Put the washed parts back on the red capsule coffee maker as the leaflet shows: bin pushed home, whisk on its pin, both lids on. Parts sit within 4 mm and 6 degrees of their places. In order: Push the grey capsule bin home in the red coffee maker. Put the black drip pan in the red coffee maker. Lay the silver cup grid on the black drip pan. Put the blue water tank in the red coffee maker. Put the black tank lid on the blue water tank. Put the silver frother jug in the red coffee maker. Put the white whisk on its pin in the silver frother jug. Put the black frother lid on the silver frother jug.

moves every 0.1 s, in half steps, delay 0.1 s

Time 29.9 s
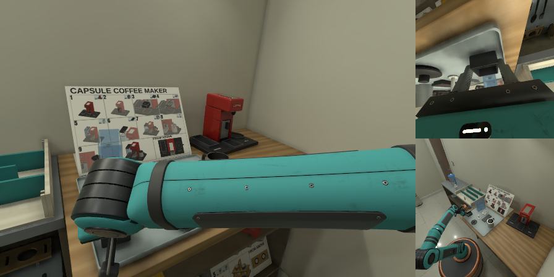C519 R461587338472579555411500455057

R522436536500498500500
R534438557502496501500
R544444572502496501500
R550448582502496501500
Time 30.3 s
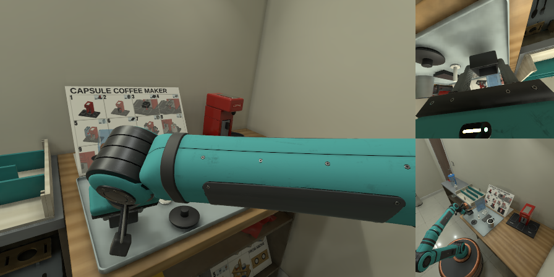C519 R464578344472579554411500454057

R554452587502496501500
R553452587503496499500
R554454589503494499500
R555460587
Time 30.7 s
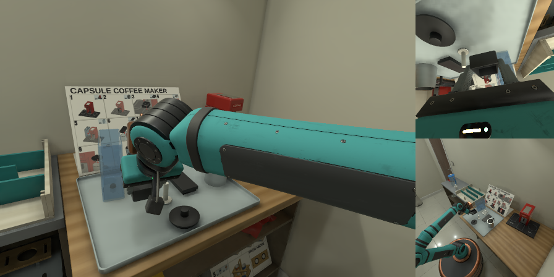C519 R473570359470579553413500451057

R556464589503496499500
R557468589503496499500
R558472592502496501500
R559474593502496501500
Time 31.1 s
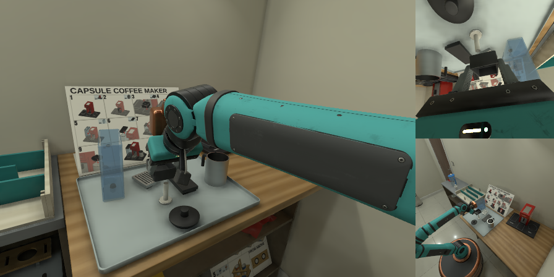C519 R482565373468579552414500448057

R562480598502496501500
R567482602503494499500
R571486610501494498500
R577490618501494498500
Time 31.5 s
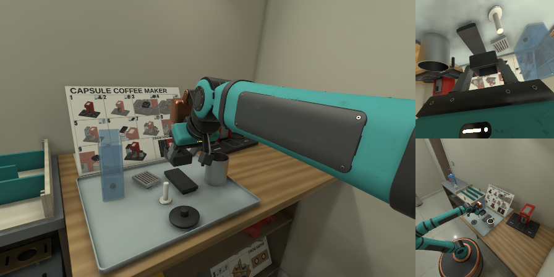C519 R490562386466579552416499446057

R582492623501494498500
R585496626501494498500
R586498626501494498500
R588502626500494500500
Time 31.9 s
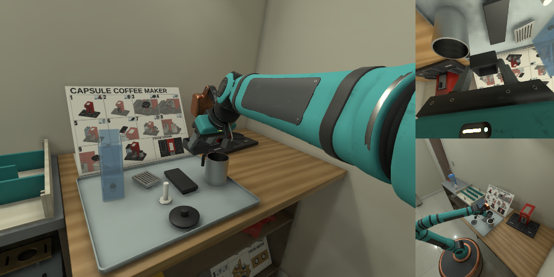C519 R504561408465579550418500442057

R587502627500494500500
R586504626
R585506624501494498500
R585508623501494498500
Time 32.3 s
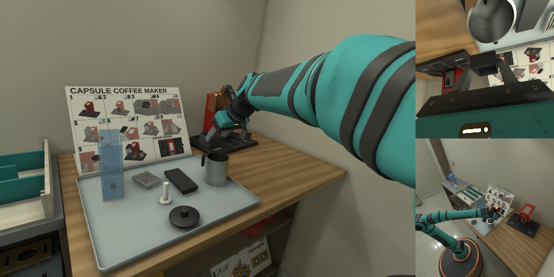C519 R517562428463579549420500440057

R584512624502494501500
R583516625502494501500
R580522624500494500500
R578528624501494498500
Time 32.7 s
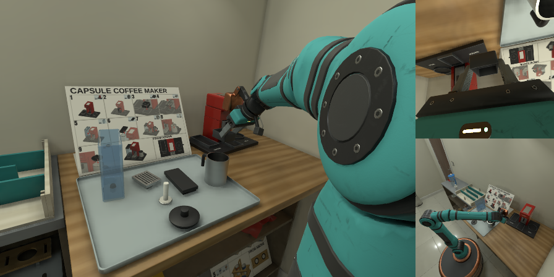C519 R529564445461579548422500437057

R576536622501494498500
R574542621503494500500
R568544615502494501500
R556544609500494500500
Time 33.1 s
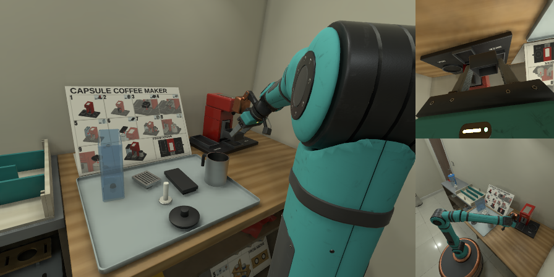C519 R542571467459579546425500434057

R535542590
R513540573
R493536553
R482532540
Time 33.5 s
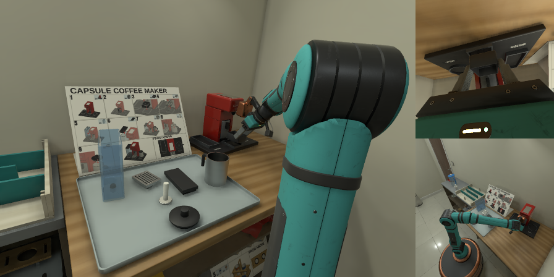C519 R546577479459579545426500433057

R483520525
hold
R494502503
hold
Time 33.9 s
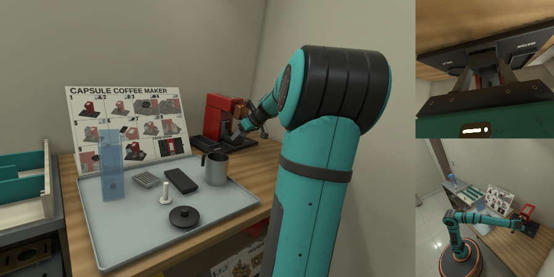C519 R544581484459579545426500433057

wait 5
R501494496
hold
hold
hold
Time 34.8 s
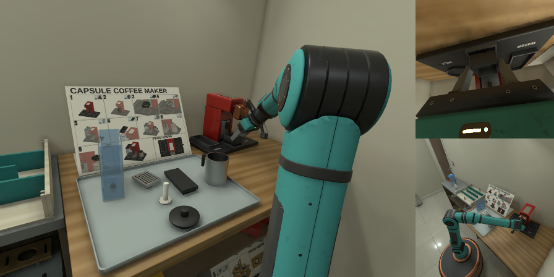C519 R544581484459579545426500433057

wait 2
R500500497501498501500
R501502499
R501506499
R501506499
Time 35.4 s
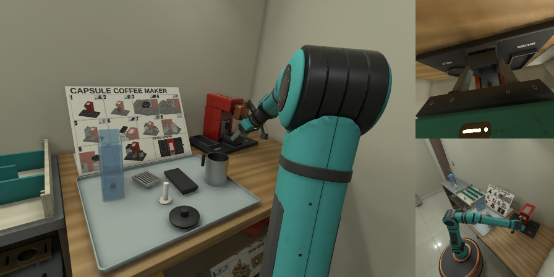C519 R544581484458579545427500432057

R500508497
R500510497
R500510497
R500512497
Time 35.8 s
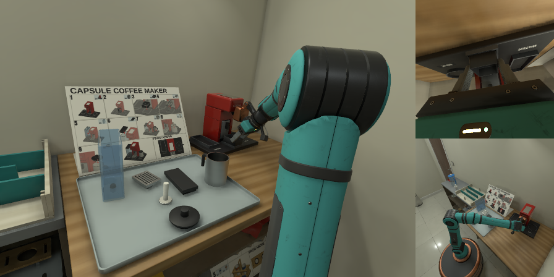C519 R544583484458579545427500432057

R500510497
R500510497
hold
hold
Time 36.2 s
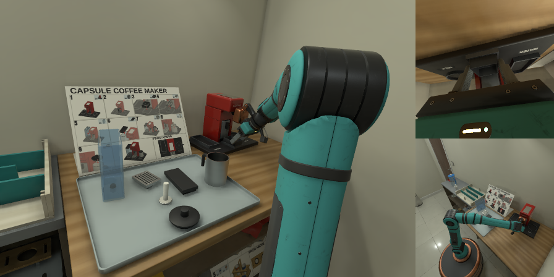C519 R544585484458578545427500432057

R500496497
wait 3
R500496497500500500514
R500498497500500500513
hold
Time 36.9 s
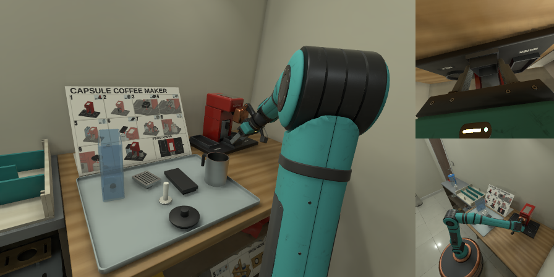C519 R544585484458579545427500432063

hold
hold
hold
R508484488503500500500
R516472480
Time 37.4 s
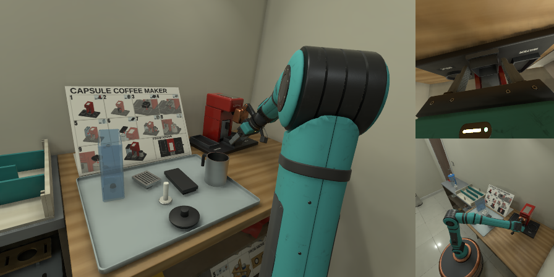C519 R544585484458579545427500432070

R523456469
R523446461
R503448443
R480454424500498500505
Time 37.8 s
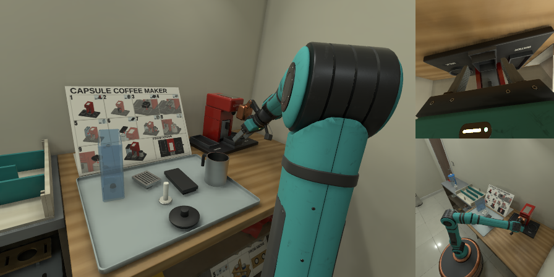C519 R547579479458578546427500432070

R451462406
R428472395500496500500
R416478388
R410482385497494500500
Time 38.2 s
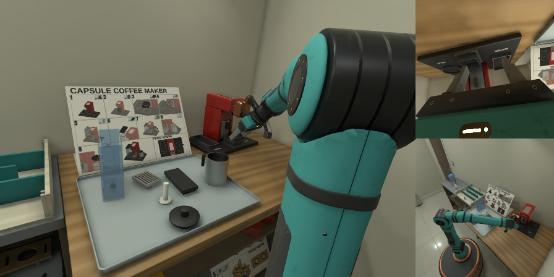C519 R539573465457578546427501431075

R408482385499494501500
R407482386500494500500
R407482386500494500500
R408482386500494500504
